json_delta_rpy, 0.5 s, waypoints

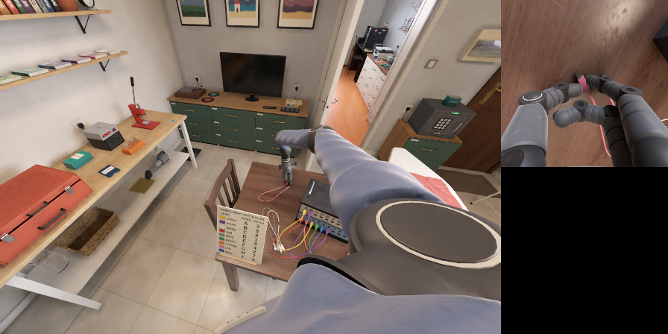R 706 -734 766, -27 2 -96, -85 46 25, 0, tips 0 -14 168, 15 11 176, -15 -25 119. Base. Camera 126 -53 1738, 61 -39 -69, -54 -84 0

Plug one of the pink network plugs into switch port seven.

{"arm": {"position": {"x": 0.3, "y": -0.3, "z": -2.9}, "rotation": {"roll": 0.0, "pitch": -0.4, "yaw": -0.1}, "thumb": {"thumb_x": 0.0, "thumb_y": 10.6, "thumb_z": -6.8}, "index": {"index_x": 0.0, "index_y": -13.4, "index_z": -5.5}, "middle": {"middle_x": 0.0, "middle_y": 0.0, "middle_z": 0.4}}, "base": {"forward": 0.1, "left": 0.0, "turn_left": 0.0}}
